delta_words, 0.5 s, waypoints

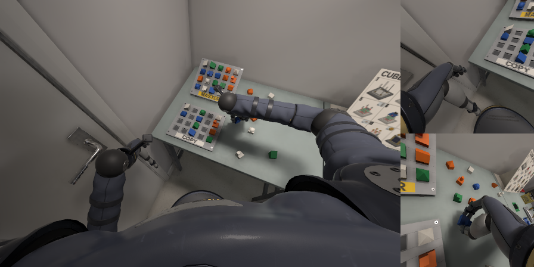R 187 603 413, 0 100 0, 89 0 46, 23, tips 15 27 124, 24 65 125, 6 65 125, -10 42 56, -22 41 51. L -204 560 209, 33 95 1, 52 -17 -84, 96, tips 15 12 123, 21 -106 124, 4 -106 125, -13 -107 122, -28 -104 102. Base. Camera 653, 0 88 48, 100 0 0

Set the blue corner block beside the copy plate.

R down 28 tipaway 0 close 15t502515497i499493498m499493497r499501499l500501500 L right 0 B500500500
